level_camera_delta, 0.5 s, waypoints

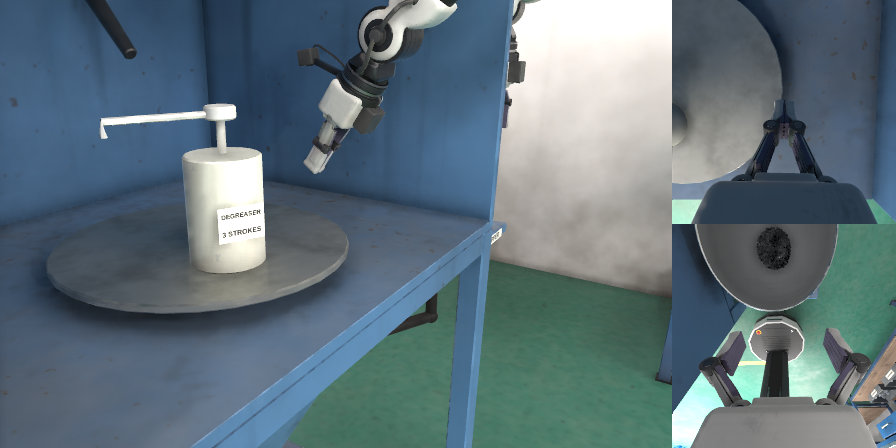R 289 170 1061, 0 100 0, 55 0 83, 96. L -29 181 844, -46 83 31, 57 0 83, 0. Camera 260, 0 32 95, 100 0 0

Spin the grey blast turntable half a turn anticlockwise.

R500501499 L494543448500500500500
